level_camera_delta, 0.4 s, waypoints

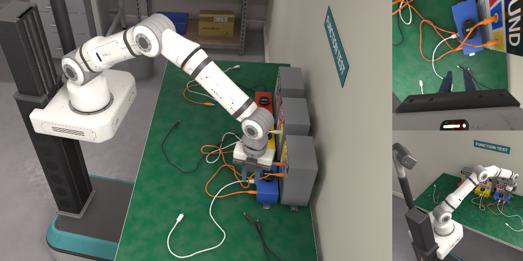R 162 942 805, 0 100 1, 95 0 -30, 25. Base. Camera 1090, 0 68 73, 100 0 0

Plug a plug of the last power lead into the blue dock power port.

R501535479499434500500 B500500500
